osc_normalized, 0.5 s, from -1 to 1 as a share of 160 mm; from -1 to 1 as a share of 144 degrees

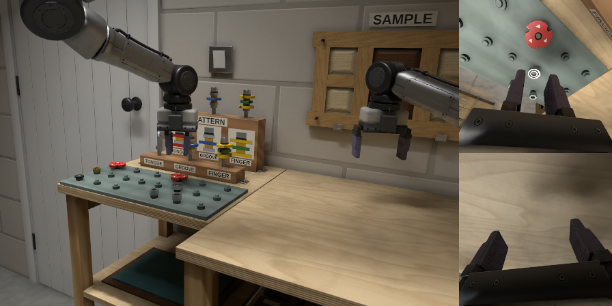R 250 -99 129, 0 0 -100, 0 -100 0, 94. L 277 387 108, 0 0 -100, 7 -100 0, 31. Base. Camera -631 189 325, 97 7 -24, 8 -100 3

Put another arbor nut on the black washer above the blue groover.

[0.000, 0.000, 0.000, 0.000, 0.000, 0.000, -1.00, -0.486, -0.093, -0.217, -0.001, -0.001, 0.133, 0.33, 0.000, 0.000, 0.000]
